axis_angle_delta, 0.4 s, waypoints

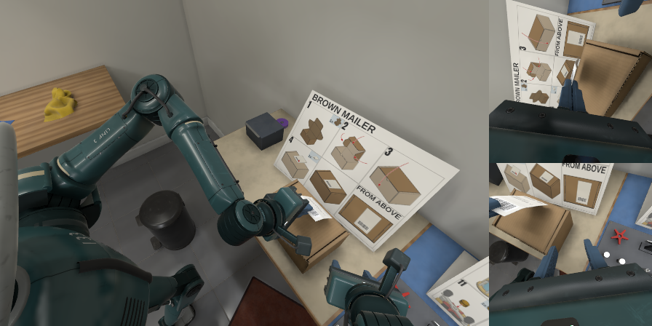R 508 -211 990, 49 36 -80, 59 -81 0, 51. L 515 -61 1024, 81 -3 -59, -59 0 -81, 0. Base. Camera 279 -202 1502, 32 55 -77, 83 -55 -5

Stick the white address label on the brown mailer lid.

right position: 0.0 0.1 0.0; gripper: 1.8
left position: -0.1 -0.1 -3.2; gripper: 0.0
base: 0.0 0.0 0.0
